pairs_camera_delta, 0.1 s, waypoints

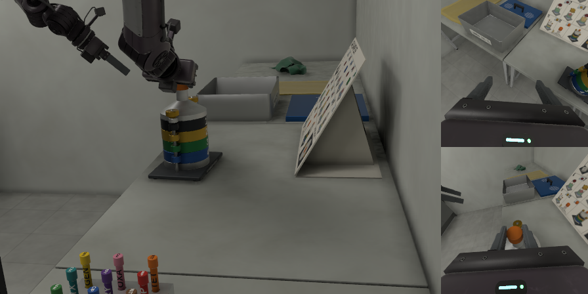R -92 -154 1258, 19 13 97, 97 12 -20, 33. L -287 -229 1544, 71 56 43, 34 26 -90, 95. Base. Camera 438, -5 -95 -30

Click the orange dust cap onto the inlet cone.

R: position x=+0 y=+7 z=+2 grip=-12 | L: position x=+0 y=+0 z=+0 rotation rx=-0.1 ry=+0.6 rz=+0.5 | base forward=+0 left=+0 turn_left=+0.0
